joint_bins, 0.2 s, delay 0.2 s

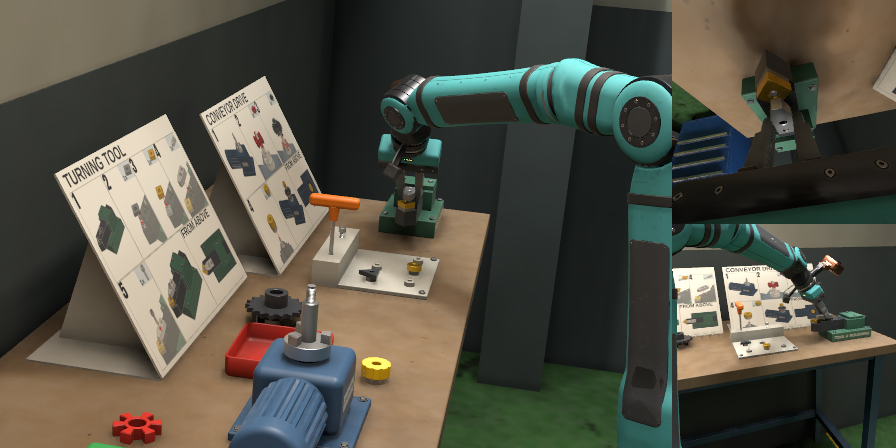R joints 35 4 100 -30 55 59, 596 -486 96, 8 -56 -83, 99 14 0, 22. Camera 85 1523 643, 30 -91 -29, -94 -33 7

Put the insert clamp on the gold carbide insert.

128 128 128 128 128 128 85
